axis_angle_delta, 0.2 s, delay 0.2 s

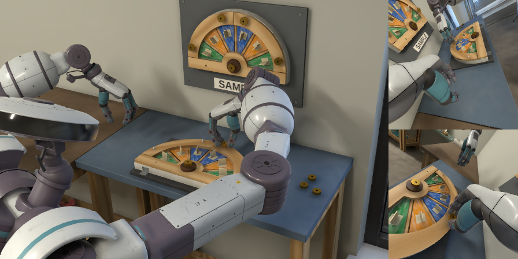R 814 209 911, -1 1 -100, -37 93 2, 16, tips 21 38 153, 34 75 154, 8 76 154. L 601 525 949, 1 1 -100, -74 68 0, 32, tips 22 -32 154, 34 -84 155, 9 -84 155. Camera -110 -924 1755, 51 72 -48, 80 -60 -5

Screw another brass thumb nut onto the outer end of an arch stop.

right position: 0.0 -0.1 -0.1; rotation: -0.01 0.01 -1.00 5.0; gripper: 0.2; thumb: 0.2 1.2 -0.3; index: -0.1 -0.6 -0.2; middle: 0.0 -0.5 -0.2
left position: 0.0 0.0 0.0; gripper: 3.2; thumb: 0.0 0.0 0.0; index: 0.0 0.1 0.1
